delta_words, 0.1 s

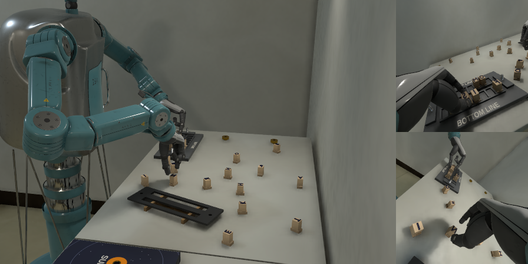R -76 505 1159, 0 100 1, 51 0 86, 19, tips 15 23 124, 15 71 126, 6 44 74. L -85 517 1504, 4 88 -47, -97 14 18, 6, tips 15 -32 124, 16 -59 125, 7 -45 62. Base. Camera 564, 0 32 95, 100 0 0

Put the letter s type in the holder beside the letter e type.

R right 0t500500500i500500500m500500500 L left 1 away 3 tipaway 0 close 6t502487496i502513495m500500500 B500500500
